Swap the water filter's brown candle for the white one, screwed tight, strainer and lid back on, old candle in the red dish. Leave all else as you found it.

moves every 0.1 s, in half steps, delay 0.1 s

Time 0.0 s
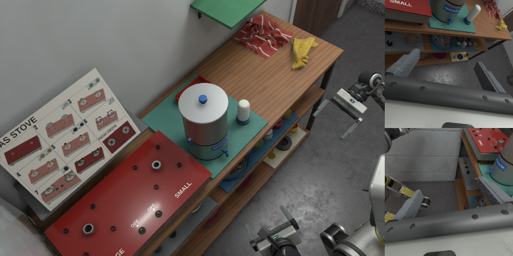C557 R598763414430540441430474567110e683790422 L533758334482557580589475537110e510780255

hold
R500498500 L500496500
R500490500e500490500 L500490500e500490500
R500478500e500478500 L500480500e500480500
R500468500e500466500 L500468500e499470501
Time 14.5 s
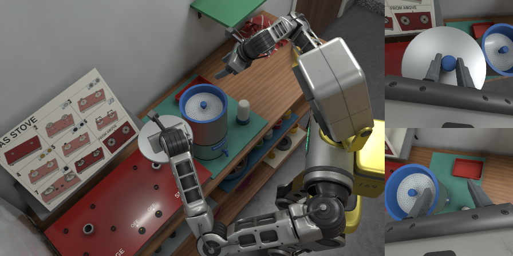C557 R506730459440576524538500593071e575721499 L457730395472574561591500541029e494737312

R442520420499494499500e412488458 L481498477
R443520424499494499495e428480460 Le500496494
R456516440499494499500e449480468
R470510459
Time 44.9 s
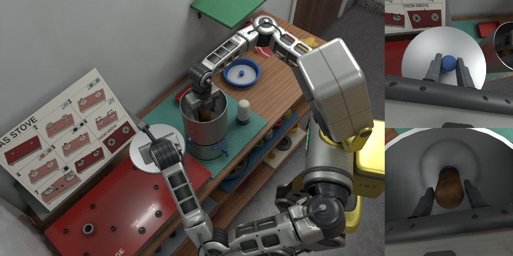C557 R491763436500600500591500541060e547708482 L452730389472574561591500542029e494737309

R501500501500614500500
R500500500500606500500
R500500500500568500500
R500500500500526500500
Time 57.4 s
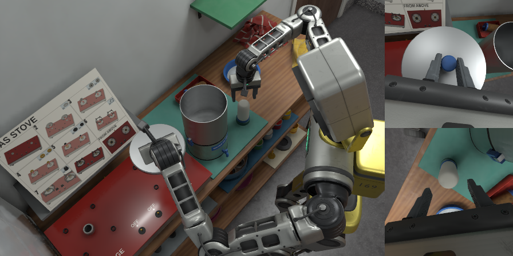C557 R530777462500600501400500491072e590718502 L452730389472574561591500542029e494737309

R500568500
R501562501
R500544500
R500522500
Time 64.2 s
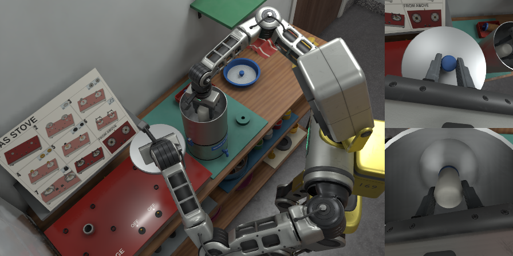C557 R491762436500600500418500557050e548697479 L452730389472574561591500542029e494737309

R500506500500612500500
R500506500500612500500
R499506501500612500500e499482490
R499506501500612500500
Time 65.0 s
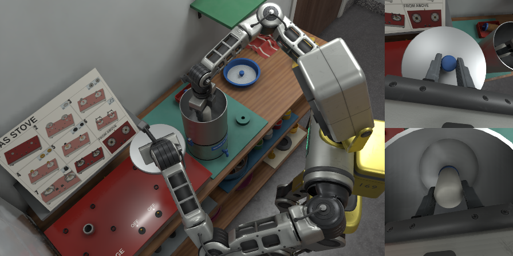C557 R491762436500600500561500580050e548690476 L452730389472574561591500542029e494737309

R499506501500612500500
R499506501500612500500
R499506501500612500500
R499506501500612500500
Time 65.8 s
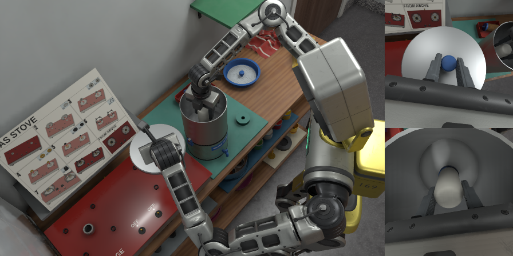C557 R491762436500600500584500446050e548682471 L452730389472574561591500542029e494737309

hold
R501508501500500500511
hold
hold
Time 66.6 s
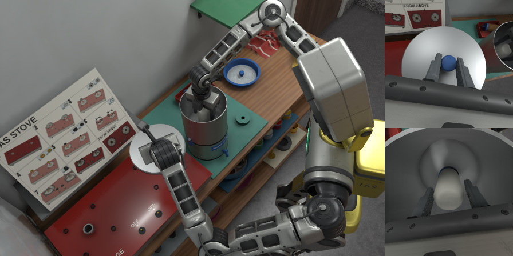C557 R491763436500600500586500449061e548682471 L452730389472574561591500542029e494737309

R500500500500390500500
R500500500500388500500
R500500500500386500500
R500498500500386500500
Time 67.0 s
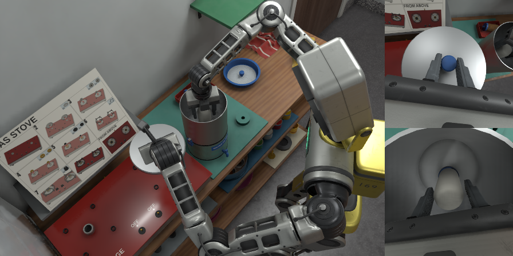C557 R491763436500600500597500524061e548687474 L452730389472574561591500542029e494737309

R500498500500386500500e500514508
R500500500500386500500
R500500500500386500500
R500500500500386500500
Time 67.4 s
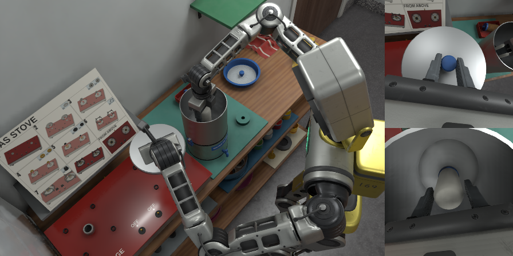C557 R491763436500600500547500588061e548691476 L452730389472574561591500542029e494737309

R500500500500386500500
R500500500500388500500e500512506
R500498500500388500500
R500498500500386500500
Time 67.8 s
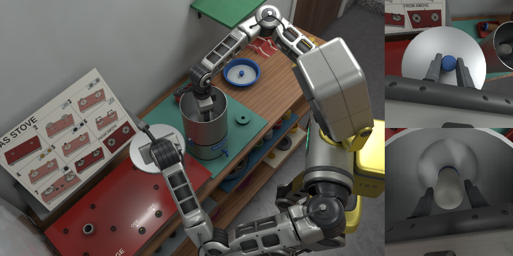C557 R491763436500600500467500594061e548694478 L452730389472574561591500542029e494737309

R500500500500386500500
R500500500500386500500
R500500500500386500500e499508501
R500500500500386500500
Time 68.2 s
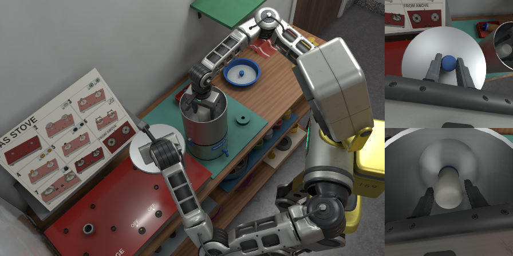C557 R491763436500600500408499539061e547698480 L452730389472574561591500542029e494737309

R499498499500386500500
R500500500500386500500
R500500500500386500500
R500500500501386499500e499508501
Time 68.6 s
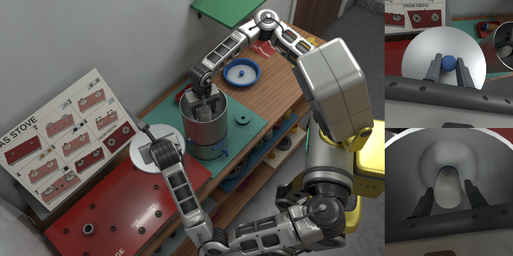C557 R491763436499600500409499458061e547700480 L452730389472574561591500542029e494737309

R500498500500386500500
R500498500500394500500
R501500501500434500500
R500500500500474500500
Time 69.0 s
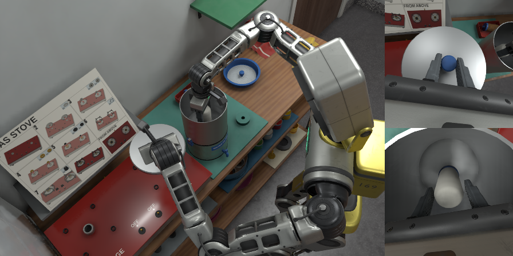C557 R491762436500600500465500406061e547703481 L452730389472574561591500542029e494737309

hold
R501500499500500500460
R500500500500502500460
R500500500500502500460
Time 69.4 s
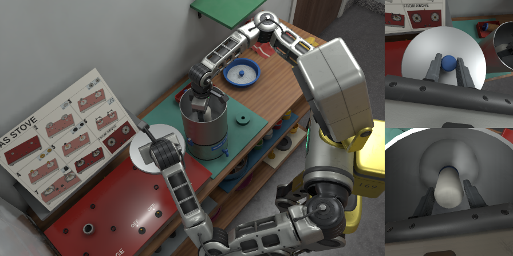C557 R491762436500600500470500405049e547703481 L452730389472574561591500542029e494737309

R500500500500500500490
R500500500500508500490
R500500500500546500490e500490497
R500500500500588500500
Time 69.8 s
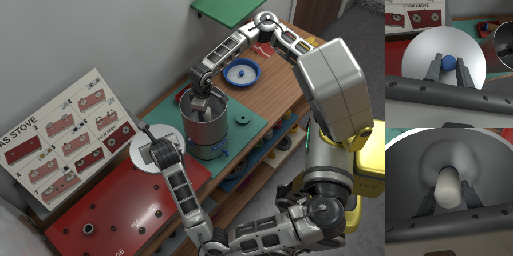C557 R491762436500600500464500407049e547703481 L452730389472574561591500542029e494737309

R500500500500610500500
R500500500500614500500
R500500500500614500500e500484494
R500500500500614500500
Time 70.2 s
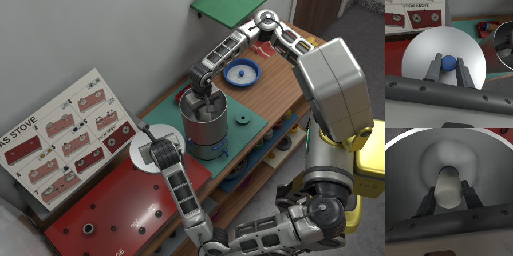C557 R491763436500600500408500460049e547701481 L452730389472574561591500542029e494737309

R500500500500614500500
R500500500500614500500
R500500500500614500500e500484494
R500500500500614500500
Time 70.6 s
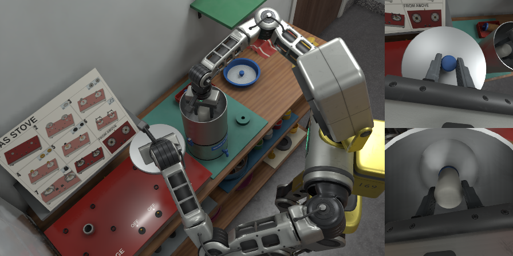C557 R491763436500600500409500541049e547698480 L452730389472574561591500542029e494737309

R500500500500612500500
R500500500500612500500
R500500500500614500500e502482493
R500500500500614500500
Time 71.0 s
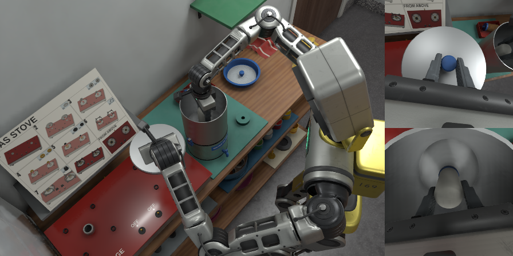C557 R491763436500600500468500595049e547696478 L452730389472574561591500542029e494737309

R500500500500614500500
R500500500500614500500
R500500500500614500500e502480490
R500500500500614500500
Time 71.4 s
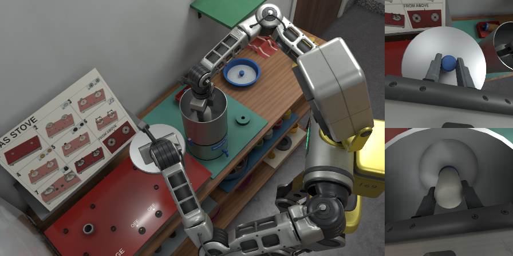C557 R491763436500600500549500587049e548692477 L452730389472574561591500542029e494737309

R500500500500614500500
R500500500500614500500
R500500500500614500500e502476485
R500500500500614500500
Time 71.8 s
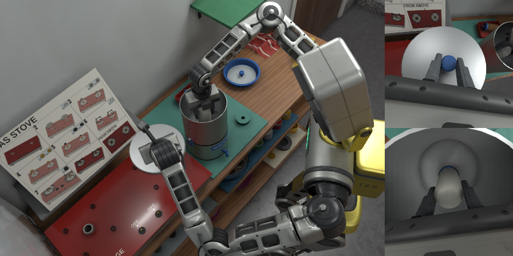C557 R491763436500600500597500523049e548688475 L452730389472574561591500542029e494737309

R500500500500614500500
R500500500500606500500
R500500500500568500500
hold
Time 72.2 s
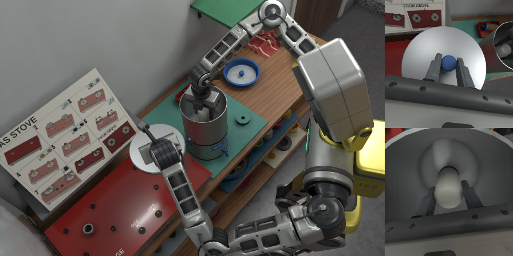C557 R491763436500600500585500448049e548683472 L452730389472574561591500542029e494737309

hold
R500500500500500500500
hold
R500500500500500500511
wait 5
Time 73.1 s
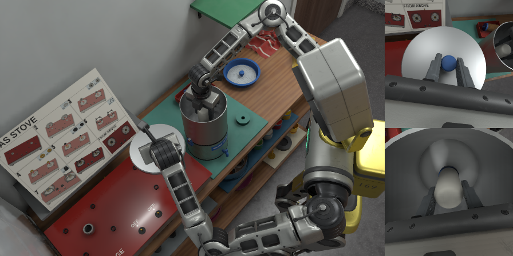C557 R491763436500600500583500444051e548683471 L452730389472574561591500542029e494737309

R500500500500492500500
R500500500500454500500
R500500500500412500500
R501502501500390500500
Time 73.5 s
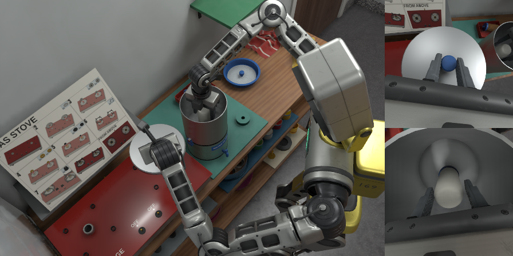C557 R491763436500600500590500456060e548684472 L452730389472574561591500542029e494737309

R500500500500386500500
R500500500500386500500e498516510
R500500500500388500500
R500500500501388501500
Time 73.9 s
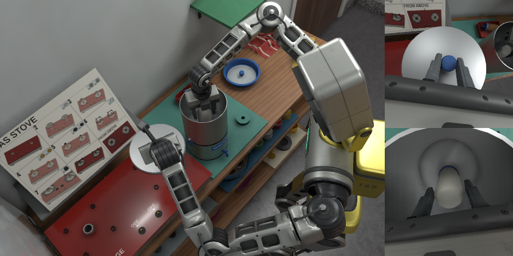C557 R491763436501600500594500535060e548688475 L452730389472574561591500542029e494737309

R500500500500386500500
R500500500500386500500
R500500500500386500500e500514508
R500500500500386500500
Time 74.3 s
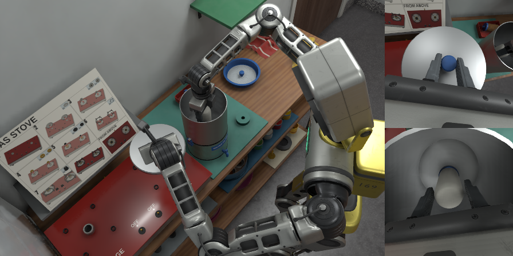C557 R491763436500600500538500593060e548693477 L452730389472574561591500542029e494737309

R500500500500386500500
R500502500500386500500
R500500500500386500500e498514504
R500500500500386500500
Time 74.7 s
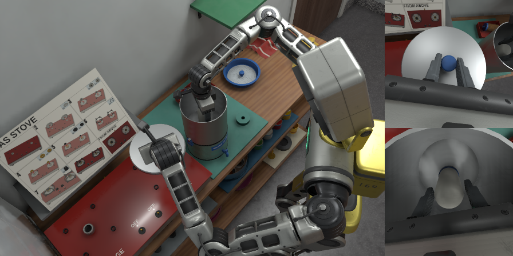C557 R491763436500600500457500590060e547696479 L452730389472574561591500542029e495737309

R500500500500386500500
R500500500500386500500e501508504
R500500500500388500500
R500500500500388500500
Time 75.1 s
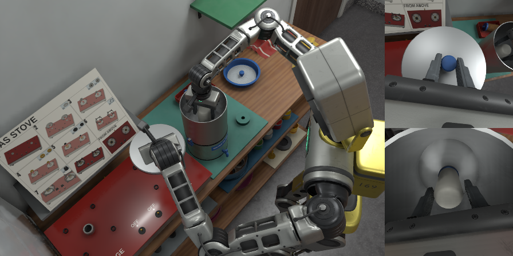C557 R491763436500600500404500529060e547699480 L452730389472574561591500542029e494737309

R500500500499386499500
R500500500500386500500
R501500501500386500500e500508503
R500500500500386500500
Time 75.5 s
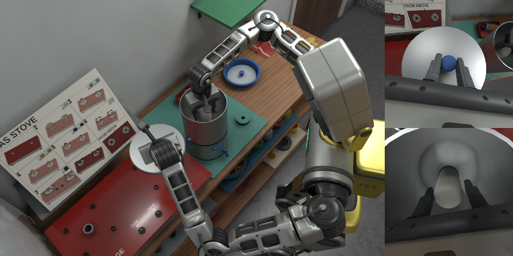C557 R490763436500600500414500449060e547702481 L452730389472574561591500542029e494737309

R500500500500394500500
R500500500500432500500
R500500500500474500500
hold
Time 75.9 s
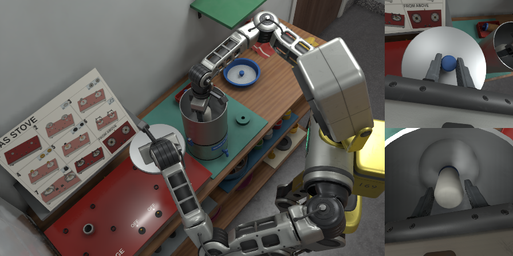C557 R491763436500600500467500405060e547703481 L452730389472574561591500542029e494737309

R501500499500500500460
R501500499500500500460
R500500500500500500460
R500500500500500500490
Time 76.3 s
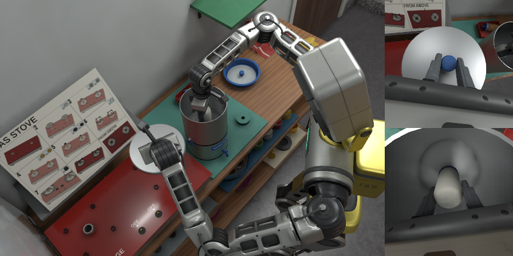C557 R491763436500600500469500405049e547704481 L452730389472574561591500542029e494737309

R500500500500508500490
R500500500500546500490
R500500500500588500500e503484497
R500500500500610500500
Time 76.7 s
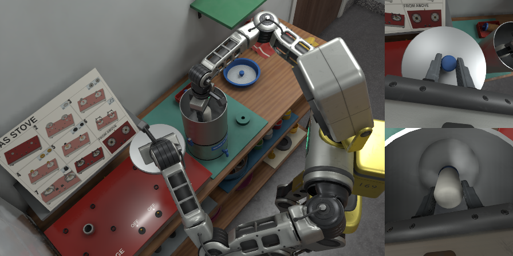C557 R491763436500600500449500414049e547703481 L452730389472574561591500542029e494737309

R500500500500614500500
R500500500500614500500
R500500500500614500500
R500500500500614500500e500484494
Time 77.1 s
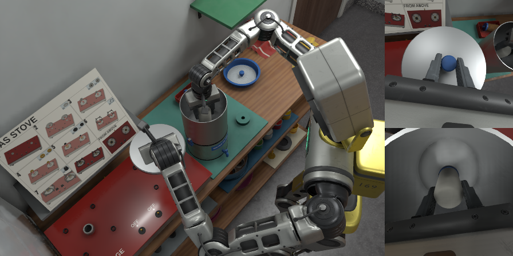C557 R491763436500600500402500479049e547701480 L452730389472574561591500542029e494737309

R500500500500614500500
R500500500500614500500
R500500500500614500500
R500500500500614500500e499484493
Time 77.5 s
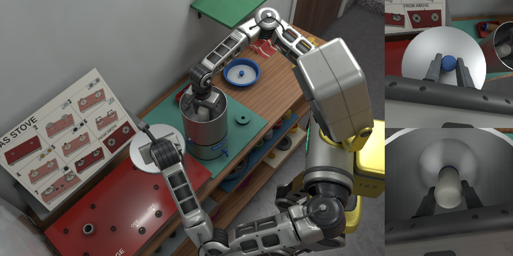C557 R491763436500600500419500559049e547698480 L452730389472574561591500542029e494737309

R500500500500614500500
R500500500500614500500
R500500500500614500500
R500500500500614500500e502478490
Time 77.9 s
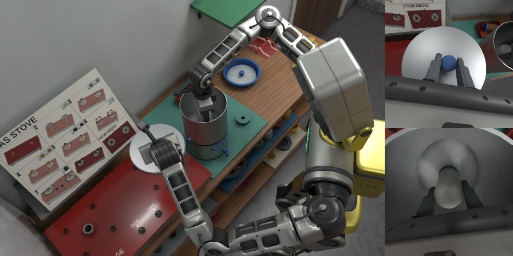C557 R491763436500600500489500599049e548695478 L452730389472574561591500542029e494737309

R500500500500614500500
R500500500500614500500
R499500501500614500500
R499500501500614500500
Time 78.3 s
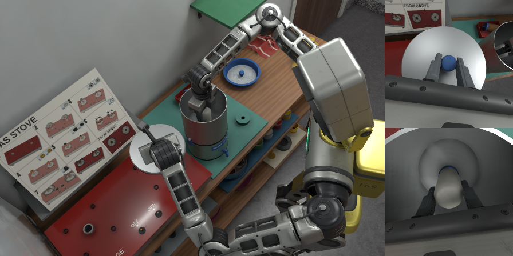C557 R491764436500600500566500575049e548691476 L452730389472574561591500542029e494737309

R500500500500614500500
R500500500500614500500e503474486
R500500500500614500500
R500500500500614500500
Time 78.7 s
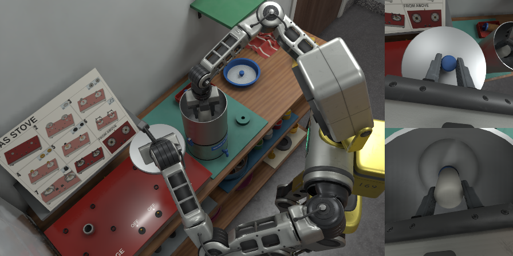C557 R491764436500600500600500502049e548687474 L452730389472574561591500542029e494737309

R500500500500606500500
R500500500500566500500
R500500500500526500500
hold
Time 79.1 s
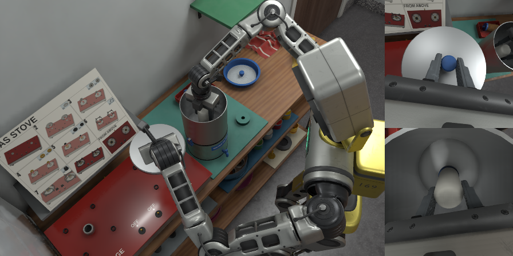C557 R491764436500600500583500444049e548684471 L452730389472574561591500542029e494737309

hold
R500500500500498500511
hold
hold
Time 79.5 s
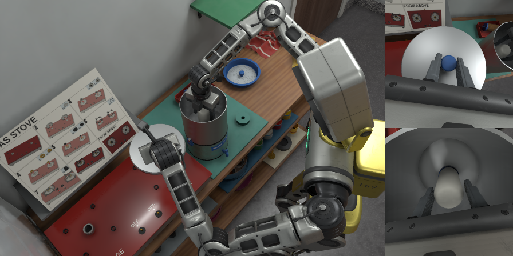C557 R491764436500600500583500444060e548683471 L452730389472574561591500542029e494737309

hold
R500500500500494500500
R500500500500454500500
R501500501500412500500
R501500501500392500500
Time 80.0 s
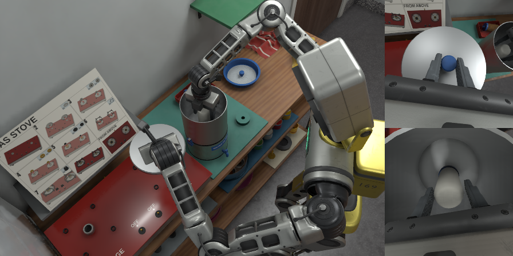C557 R490764436500600500590500456060e548684472 L452730389472574561591500542029e494737309

R500500500500388500500
R500500500500386500500e498516510
R500500500500386500500
R501500499500386500500
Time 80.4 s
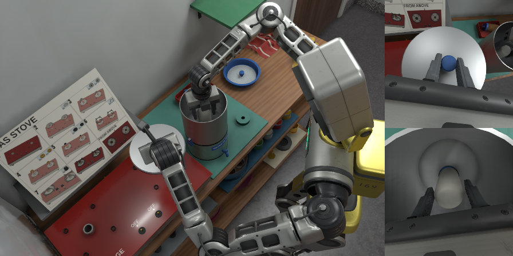C557 R491764436500600500594500534060e548689475 L452730389472574561591500542029e494737309

R500500500500386500500
R500500500500388500500
R500500500500388500500
R500500500500386500500e500512506
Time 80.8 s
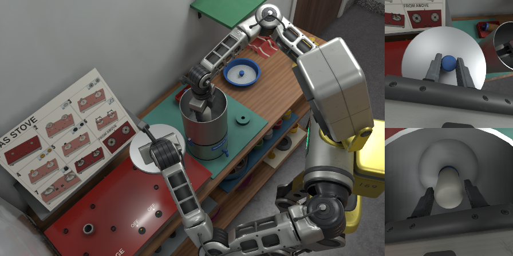C557 R491764436500600500538500592060e547693477 L452730389472574561591500542029e495737309

R500500500500386500500
R500500500500386500500
R500500500500386500500
R500500500500388500500e503510506
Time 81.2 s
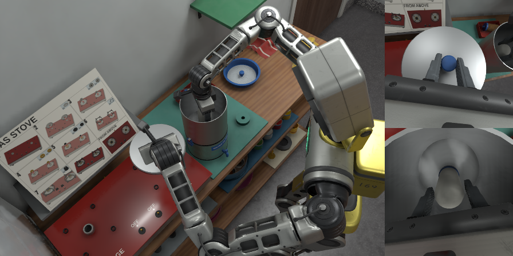C557 R491764436500600501458499591060e547696479 L452730389472574561591500542029e495737309

R500500500500388500500
R500500500499386499500
R500500500499386499500
R500500500500386500500e501508504
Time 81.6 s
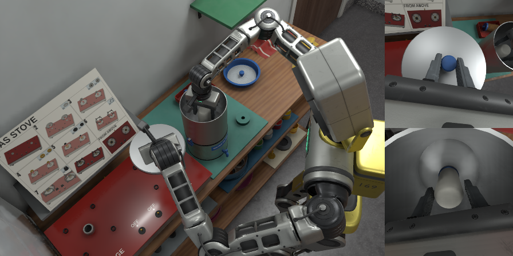C557 R491764436500600500405500530060e547699480 L452730389472574561591500542029e494737309

R500500500500394500500
R500500500500434500500
R500500500500476500500
hold
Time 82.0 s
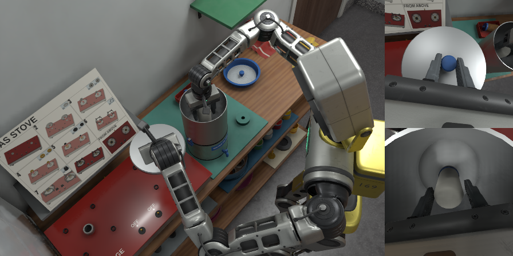C557 R491764436500600500408500462060e547701480 L452730389472574561591500542029e494737309

R500500500500500500460
R500500500500500500460
R500500500500500500460
R500500500500500500490
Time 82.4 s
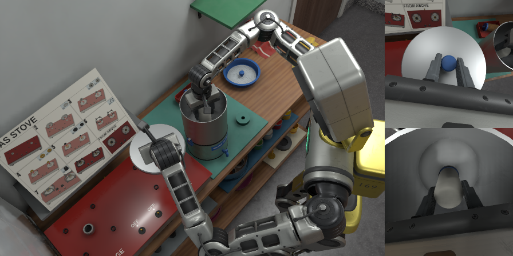C557 R491764436500600500408500460049e547701480 L452730389472574561591500542029e494737309

R500500500500508500490
R500500500500544500490
R500500500500582500500
R500500500500602500500
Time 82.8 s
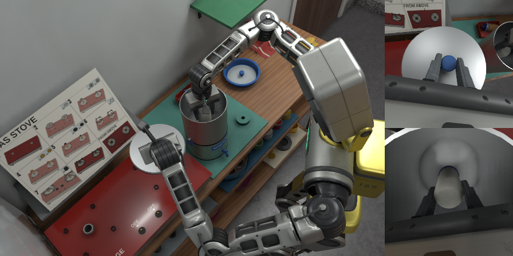C557 R491764436500600500404500472050e547701480 L452730389472574561591500542029e494737309

R500500500500608500500e502484496
R500500500500608500500
R500500500500608500500
R500500500500608500500
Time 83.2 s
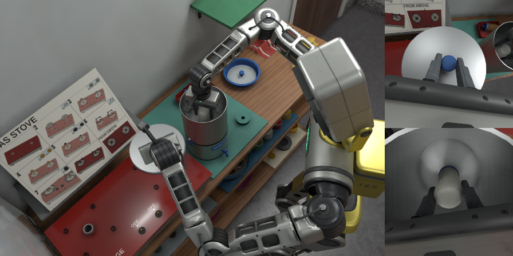C557 R491764436500600500411500547050e547698480 L452730389472574561591500542029e494737309

R500500500500608500500e503482494
R500500500500608500500
R500500500500608500500
R500500500500608500500
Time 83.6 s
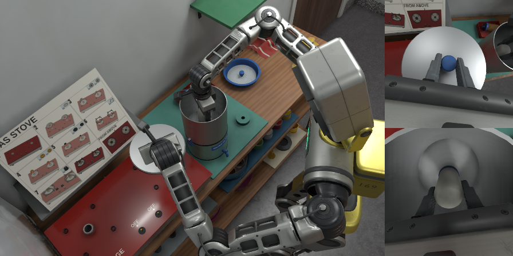C557 R491764436500600500471500596050e547695478 L452730389472574561591500542029e494737309

R500500500500608500500
R500500500500608500500e499482490
R500500500500606500500
R500500500500606500500
